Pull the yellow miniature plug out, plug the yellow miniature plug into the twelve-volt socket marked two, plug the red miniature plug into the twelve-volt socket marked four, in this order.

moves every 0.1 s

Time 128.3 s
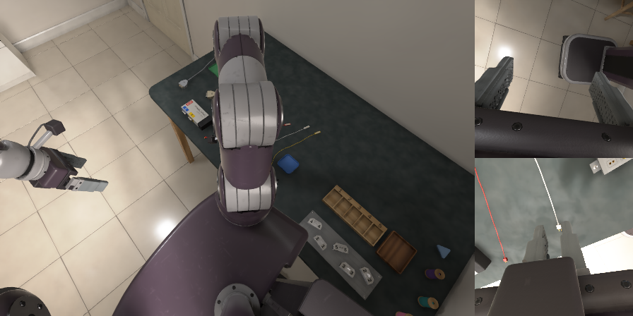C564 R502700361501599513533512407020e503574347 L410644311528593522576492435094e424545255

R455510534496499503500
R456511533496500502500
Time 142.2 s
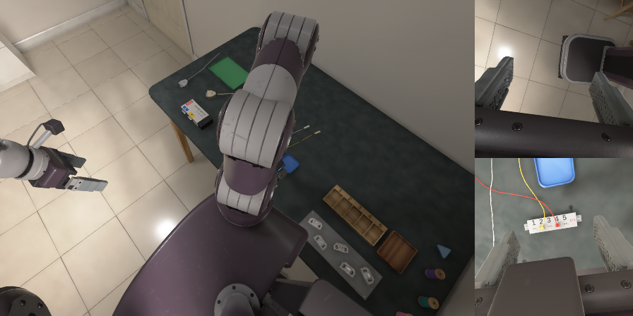C564 R534689338525594523567500426094e524567337 L410643311528593522576492435094e424544255

hold
hold
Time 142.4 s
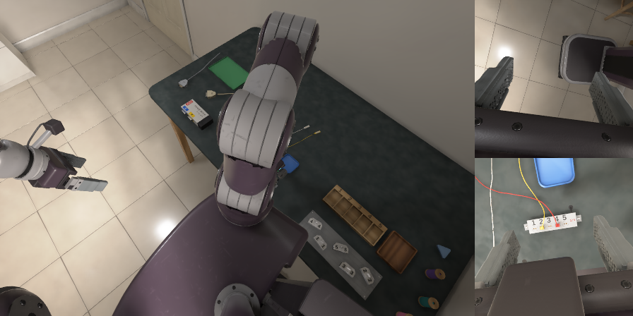C564 R534689338525594523567500426094e524567337 L410643311528593522576492435094e424544255

hold
hold
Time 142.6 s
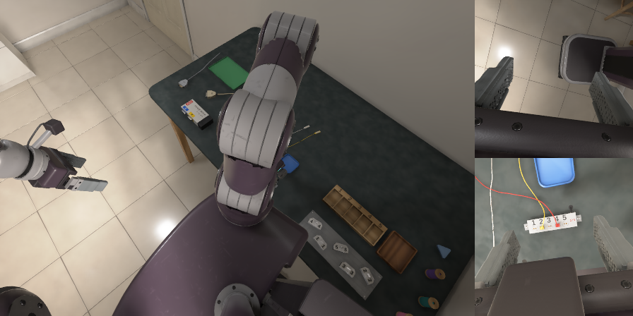C564 R534689338525594523567500426094e524567337 L410643311528593522576492435094e424544255

hold
hold
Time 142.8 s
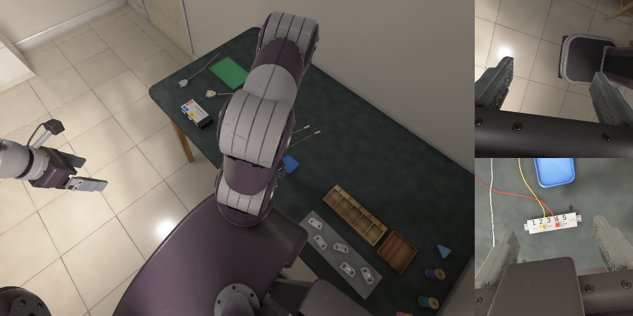C564 R534689338525594523567500426094e524567337 L410643311528593522576492435094e424544255

done
